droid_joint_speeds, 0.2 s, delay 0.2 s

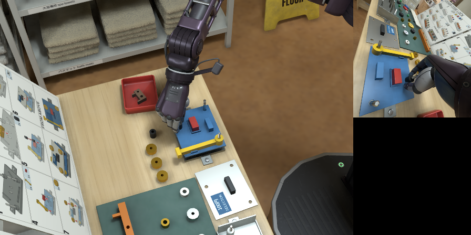R joints 105 48 -115 97 103 -39 -6, 543 -135 888, -1 0 -100, 65 76 -1, 10, tips 13 22 104, 13 51 105, 6 38 53, -8 35 47, -18 35 43. Torso joints 568. Base. Camera 766 552 1923, -18 -56 -81, -94 34 -3

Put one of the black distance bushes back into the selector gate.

[0.07, 0.00, 0.03, 0.02, 0.03, -0.08, 0.02, 0.78, 0.000, 0.008, 0.002, 0.000, 0.000, 0.000, 0.000, 0.001, 0.017, 0.000, 0.000, 0.009, 0.001, -0.001, 0.006, 0.000, 0.000, 0.000, 0.00]
